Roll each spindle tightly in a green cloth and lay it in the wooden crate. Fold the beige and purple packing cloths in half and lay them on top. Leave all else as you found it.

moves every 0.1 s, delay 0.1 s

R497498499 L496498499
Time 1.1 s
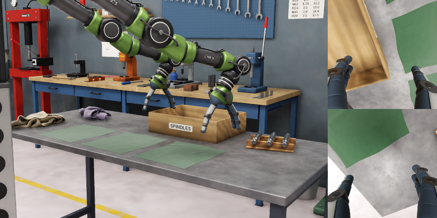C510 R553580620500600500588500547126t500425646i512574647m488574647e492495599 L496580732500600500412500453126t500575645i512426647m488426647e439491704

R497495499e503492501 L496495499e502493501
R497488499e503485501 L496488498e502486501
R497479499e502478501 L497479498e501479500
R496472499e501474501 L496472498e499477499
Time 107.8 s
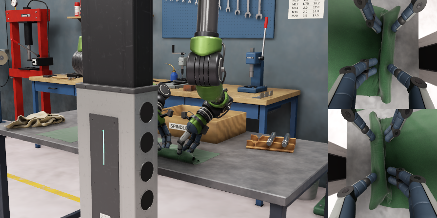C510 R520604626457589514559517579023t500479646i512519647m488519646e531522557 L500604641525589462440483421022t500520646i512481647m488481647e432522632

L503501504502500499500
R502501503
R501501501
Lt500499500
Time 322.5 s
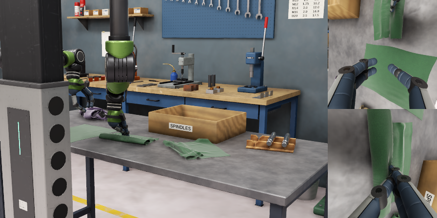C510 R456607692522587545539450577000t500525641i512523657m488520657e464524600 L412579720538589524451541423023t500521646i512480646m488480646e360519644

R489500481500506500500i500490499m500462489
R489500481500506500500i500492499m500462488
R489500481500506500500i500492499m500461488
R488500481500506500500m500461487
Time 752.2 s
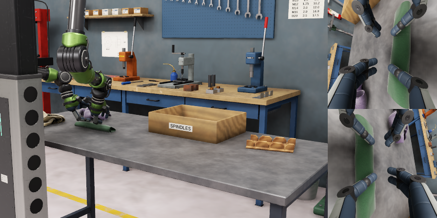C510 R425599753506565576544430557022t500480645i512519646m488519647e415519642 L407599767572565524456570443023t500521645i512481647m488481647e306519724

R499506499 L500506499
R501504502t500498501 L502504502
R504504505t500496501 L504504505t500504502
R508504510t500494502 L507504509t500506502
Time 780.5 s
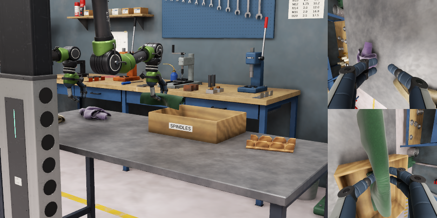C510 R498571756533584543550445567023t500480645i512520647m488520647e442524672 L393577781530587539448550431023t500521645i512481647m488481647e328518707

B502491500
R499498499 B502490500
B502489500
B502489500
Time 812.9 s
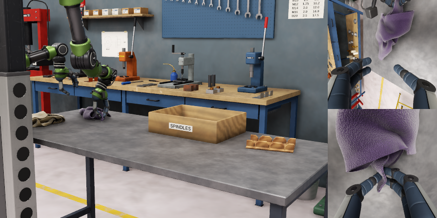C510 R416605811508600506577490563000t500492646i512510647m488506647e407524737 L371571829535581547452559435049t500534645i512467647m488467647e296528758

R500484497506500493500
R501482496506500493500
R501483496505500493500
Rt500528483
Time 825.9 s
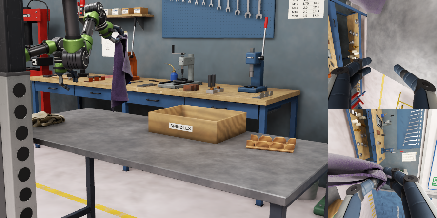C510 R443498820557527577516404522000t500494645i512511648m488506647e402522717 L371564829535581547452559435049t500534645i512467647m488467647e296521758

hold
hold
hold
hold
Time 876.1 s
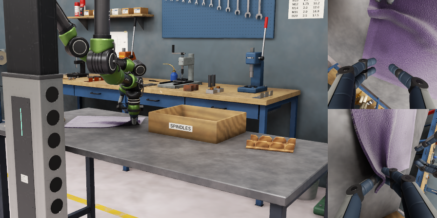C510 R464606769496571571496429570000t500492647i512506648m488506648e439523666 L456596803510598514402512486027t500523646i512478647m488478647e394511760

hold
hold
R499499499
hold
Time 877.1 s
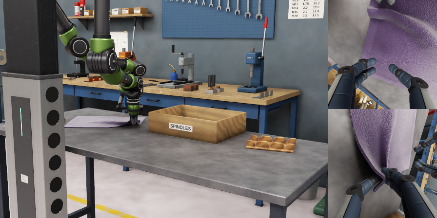C510 R463606769496571571495429570000t500492647i512506648m488506648e439523666 L456597803510599513402512486027t500523646i512478647m488478647e395511760

L507512492496500503500
L507513491495500503500
L507513491496500503500
L506511493496500503500
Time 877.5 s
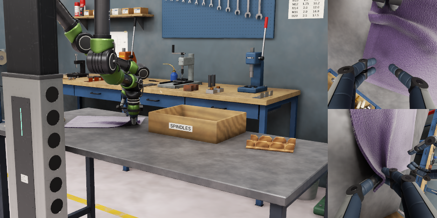C510 R463606769496571571495429570000t500492647i512506648m488506648e439523666 L458601800506599509401508486027t500523646i512478647m488478647e402506763

L505509494497500502500
L502505495497500502500e540455519
hold
L498499497
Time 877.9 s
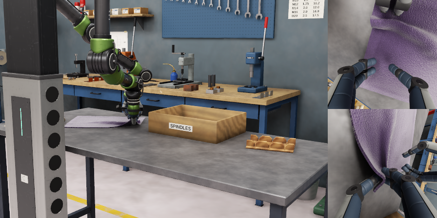C510 R463606769496571571495429570000t500492647i512506648m488506648e439523666 L460605798504600505401505486027t500523646i512478647m488478647e414495768

L497499498500500500500
hold
hold
L498498499
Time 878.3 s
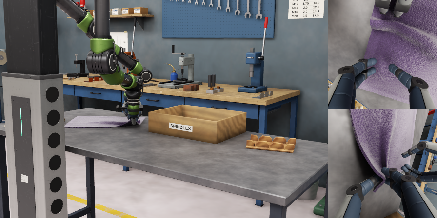C510 R463606769496571571495429570000t500492647i512506648m488506648e439523665 L460605798504600505401504485027t500523646i512478647m488478647e418490770

Le500499500
hold
hold
hold
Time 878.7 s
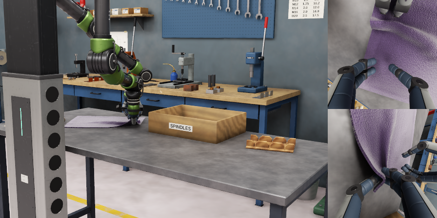C510 R463606769496571571495429570000t500492647i512506648m488506648e439523666 L460605798504600505401504485027t500523646i512478647m488478647e418489770

hold
Le506492504
Le511487506
Le512487506
Le508493504
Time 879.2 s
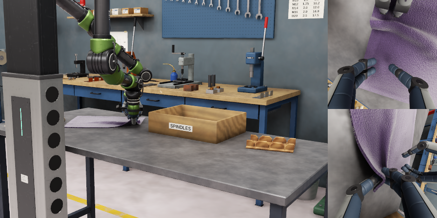C510 R463606769496571571495429570000t500492647i512506648m488506648e439523666 L460605798504600505401505486027t500523646i512478647m488478647e420488771

Le504498502
hold
hold
L498499499
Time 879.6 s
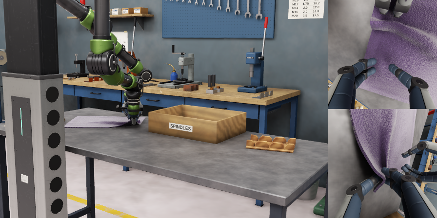C510 R463606769496571571495429570000t500492647i512506648m488506648e439524665 L460605798504600505401504485027t500523646i512478647m488478647e422485772

hold
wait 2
L499499500
L500499500e496507498
L502500499
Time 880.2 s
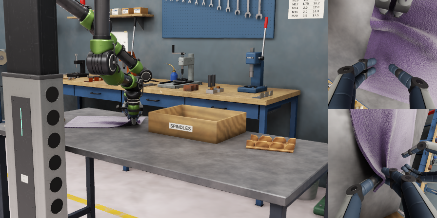C510 R463606769496571571495429570000t500492647i512506648m488506648e439524665 L460605798504600505401504485027t500523646i512478647m488478647e421486772

L504500499502500499500
L504500498e484523489
L505498497503500498500e481526487
L503496496503500498500
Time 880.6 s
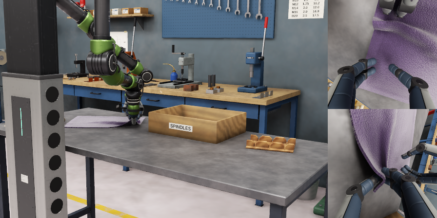C510 R463606769496571571495429570000t500492647i512506648m488506648e439524665 L462605798504600506401505486027t500523646i512478647m488478647e418491770

L501494494503500498500
L498492493503500498500
L496490492502500498500
L495490493502500498500
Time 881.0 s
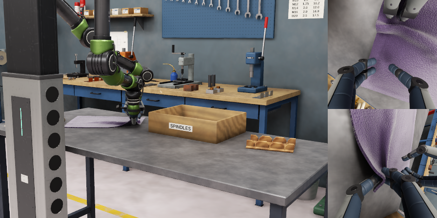C510 R463606769496571571495429570000t500492647i512506648m488506648e439524665 L463604797506599509401507486027t500523646i512478647m488478647e410501764

L494490494
L495493495501500499500
hold
hold
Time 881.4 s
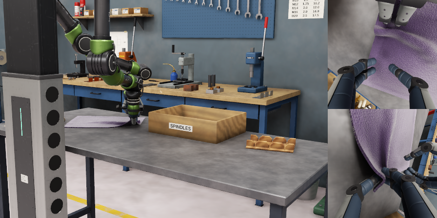C510 R463606769496571571495429570000t500492647i512506648m488506648e439524665 L462601795508599511401509486027t500523646i512478647m488478647e402508760

hold
hold
L499500500
L499502500
L499506500500500499500
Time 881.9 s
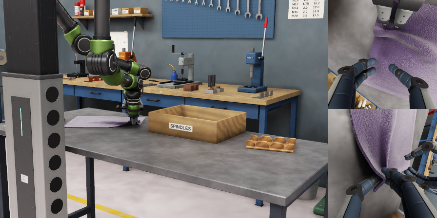C510 R463606769496571571495429570000t500492647i512506648m488506648e439524665 L461601794508599511401509486027t500523646i512478647m488478647e402508760

L499509499
L498511499
L499511499
L499512500
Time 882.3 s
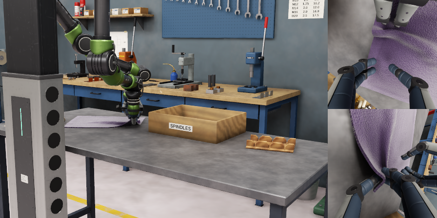C510 R463606769496571571495429570000t500492647i512506648m488506648e439524665 L461604794508599511402510486027t500523646i512478647m488478647e403507760

L499511500
L499509500
L499506499
L499503499
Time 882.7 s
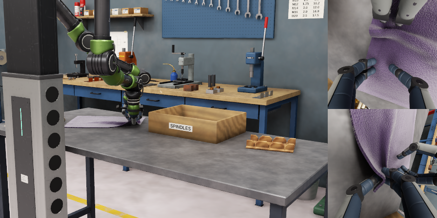C510 R463606769496571571495429570000t500492647i512506648m488506648e439524665 L462607795509599511402510486027t500523646i512478647m488478647e406505762

hold
R499500498
R499500497
R498500495500501500500
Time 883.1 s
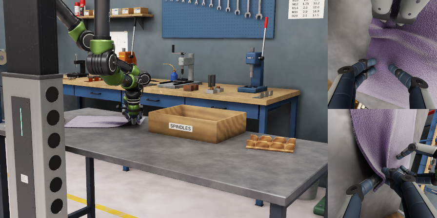C510 R463606769496571571495429570000t500492647i512506648m488506648e439524665 L461608794508599511402510486026t500522646i512478647m488478647e407504762

R498500493 Lt500500499
R497500491500502500500
R498500490
R498500489501502500500 Lt500501500
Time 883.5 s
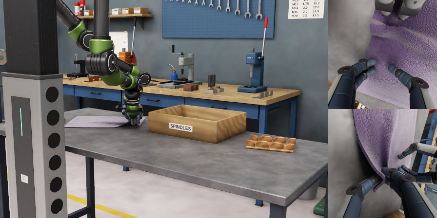C510 R463606767497571571497429571000t500492647i512506648m488506648e438524663 L461608794508599511402510486026t500522645i512478647m488478647e408503762

R498500489
R497500489501502500500 Lt500501501
R497500489
R497500489500502500500
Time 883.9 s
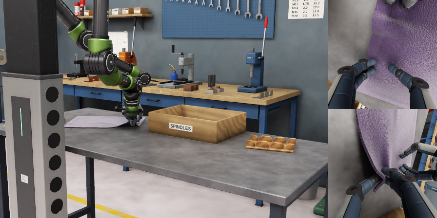C510 R463606763498570571498429570000t500492647i512506648m488506648e437524660 L461608794508599511402510486026t500522645i512478647m488478647e408503762

R497500489500502500500
R498500489
R497501489501502500500 L499500500
R497501489i500489495
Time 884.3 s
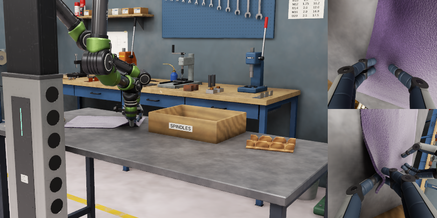C510 R462606760499570571499429570000t500492647i512506648m488506648e436523657 L461608794508599511402510486026t500522645i512478647m488478647e408503762

R497500490
R498500492500501500500
R499500494500501500500 Lt500502501
R499500496
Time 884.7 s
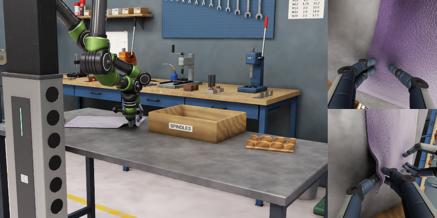C510 R461607757500569572500428569000t500492647i512506648m488506648e435522654 L462608794508599511402510486026t500522645i512478647m488478647e408503762

hold
hold
hold
R499499499t500511495i500491496m500491496 L498498500
R499498499t500501497i500500497m500500498 L498495500
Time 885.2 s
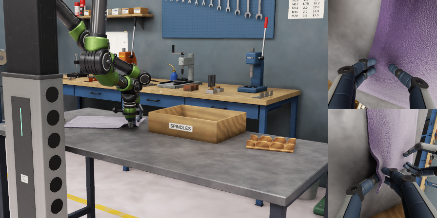C510 R461607757501569572501428569000t500492647i512507648m488507648e434522653 L462608794508599511402510486026t500522646i512478647m488478647e408503763

Rt500490499i500510499m500511499 L498493500
R499497499t500486499i500514499m500514499 L498492500
Rt500486500i500514500m500514500 L498492499t500499500
R499497500t500492500i500508500m500508500 L499491499
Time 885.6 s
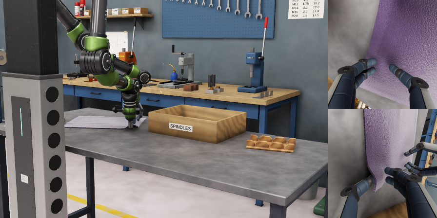C510 R461606756500570572501428570016t500482645i512516647m488516646e434522653 L461606795508599511402510486027t500523646i512478647m488478647e406505762

Rt500497500m500503500 L499491499
R499498500 L499492499
R499498500 L499492500
L499492500
